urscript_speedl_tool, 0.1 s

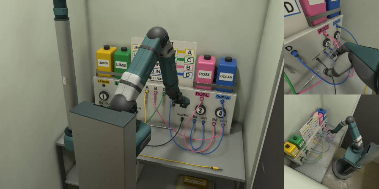R 233 817 1471, -22 77 59, 97 22 8, 27, tips 15 18 124, 15 76 125, 6 43 74. Base. Camera 1072, 0 45 89, 100 -1 0

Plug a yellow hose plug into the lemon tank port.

speedl(in_tool([-0.086, -0.227, 0.123, 0.19, -0.15, -0.51]), a=5)
rq_move(184)
set_thumb([0.000, 0.000, 0.000])
set_index([0.000, 0.000, 0.000])
set_middle([0.000, 0.000, 0.000])
set_base([0.000, 0.000, 0.00])
